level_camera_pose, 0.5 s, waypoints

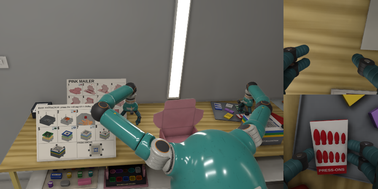R 794 915 1413, 0 100 0, -21 0 98, 48, tips 0 -33 145, 12 32 146, -12 32 146. L -49 820 1151, 0 100 -1, -99 0 -11, 66, tips 0 42 146, 12 -41 146, -12 -41 147. Base. Camera 944, 1 48 88, 100 -3 0
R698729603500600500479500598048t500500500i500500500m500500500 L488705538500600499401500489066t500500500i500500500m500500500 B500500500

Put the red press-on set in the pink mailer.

R689708596500600500462500593034t500509499i500494499m500494499 Li500501501m500500501
